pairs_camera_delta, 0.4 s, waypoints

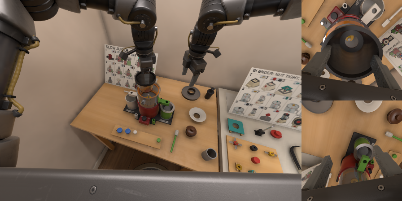R 189 -114 555, 0 60 80, 24 78 -58, 76. L -26 -115 532, 0 60 80, -20 -79 58, 74. Base. Head 1 53. Camera 669, 0 -60 -80

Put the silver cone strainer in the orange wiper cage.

R: position x=-1 y=+0 z=+1 | L: position x=+14 y=+40 z=+46 rotation rx=-0.1 ry=+0.3 rz=-0.1 grip=+5 | base forward=+0 left=+0 turn_left=+0.0
